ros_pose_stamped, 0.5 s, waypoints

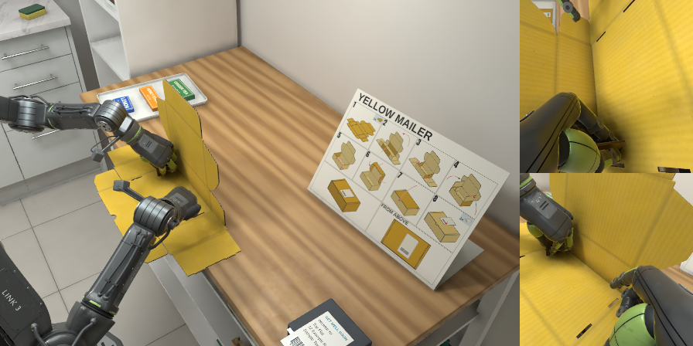R 438 -161 921, -2 42 -91, 91 38 16, 71, tips 16 -12 123, 15 106 123, 7 43 74, -10 40 66, -21 39 60. L 510 53 879, 33 27 -91, -45 89 10, 0, tips 15 -34 126, 21 -46 124, 4 -52 124, -12 -47 122, -25 -48 108. Base. Camera 150 -977 1761, 42 64 -65, 83 -55 0
right_pose: {position: {x: 0.4382, y: -0.1608, z: 0.9213}, orientation: {x: -0.526, y: -0.823, z: -0.176, w: 0.123}}
right_gripper: {position: 0.0714}
right_thumb: {thumb_x: 0.0156, thumb_y: -0.0120, thumb_z: 0.1231}
right_index: {index_x: 0.0148, index_y: 0.1056, index_z: 0.1235}
right_middle: {middle_x: 0.0066, middle_y: 0.0432, middle_z: 0.0737}
right_ring: {ring_x: -0.0096, ring_y: 0.0398, ring_z: 0.0663}
right_little: {little_x: -0.0214, little_y: 0.0394, little_z: 0.0597}
left_pose: {position: {x: 0.5099, y: 0.0529, z: 0.8786}, orientation: {x: -0.215, y: 0.952, z: 0.096, w: 0.195}}
left_gripper: {position: 0.0002}
left_thumb: {thumb_x: 0.0149, thumb_y: -0.0336, thumb_z: 0.1257}
left_index: {index_x: 0.0208, index_y: -0.0458, index_z: 0.1241}
left_middle: {middle_x: 0.0042, middle_y: -0.0517, middle_z: 0.1243}
left_ring: {ring_x: -0.0124, ring_y: -0.0470, ring_z: 0.1216}
left_little: {little_x: -0.0254, little_y: -0.0476, little_z: 0.1082}
base: {forward: 0.0000, left: 0.0000, turn_left: 0.000}

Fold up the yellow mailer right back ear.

right_pose: {position: {x: 0.4704, y: -0.2192, z: 0.9273}, orientation: {x: -0.564, y: -0.747, z: -0.293, w: 0.197}}
right_gripper: {position: 0.0713}
right_thumb: {thumb_x: 0.0155, thumb_y: -0.0121, thumb_z: 0.1233}
right_index: {index_x: 0.0147, index_y: 0.1059, index_z: 0.1241}
right_middle: {middle_x: 0.0066, middle_y: 0.0432, middle_z: 0.0738}
right_ring: {ring_x: -0.0096, ring_y: 0.0397, ring_z: 0.0661}
right_little: {little_x: -0.0210, little_y: 0.0386, little_z: 0.0588}
left_pose: {position: {x: 0.5075, y: 0.0581, z: 0.8576}, orientation: {x: -0.213, y: 0.954, z: 0.109, w: 0.181}}
left_gripper: {position: 0.0000}
left_thumb: {thumb_x: 0.0163, thumb_y: -0.0515, thumb_z: 0.1203}
left_index: {index_x: 0.0204, index_y: -0.0427, index_z: 0.1226}
left_middle: {middle_x: 0.0046, middle_y: -0.0518, middle_z: 0.1238}
left_ring: {ring_x: -0.0121, ring_y: -0.0457, ring_z: 0.1208}
left_little: {little_x: -0.0273, little_y: -0.0490, little_z: 0.1087}
